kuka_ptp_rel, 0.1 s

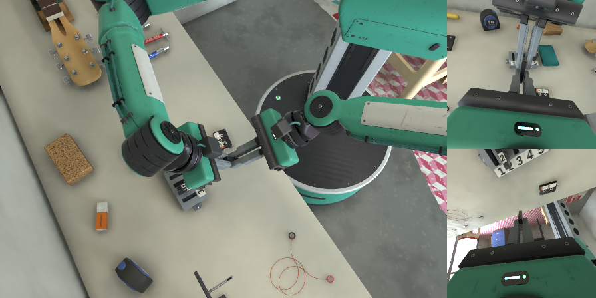R joints 68 63 -61 100 117 -100 -81, 505 -320 123, -34 46 -82, -85 -53 5, 7. L joints 106 -8 -115 101 -147 36 -85, 490 -298 108, 40 -71 -57, -85 -53 5, 7. Torso joints 541. Camera 760 -269 796, -39 -8 -92, -24 97 2

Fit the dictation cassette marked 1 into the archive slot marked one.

R: GRIP(0.3)
L: PTP_REL {A1 0.03, A2 0.00, A3 0.00, A4 0.00, A5 0.05, A6 0.00, A7 -0.01}
L: GRIP(26.0)
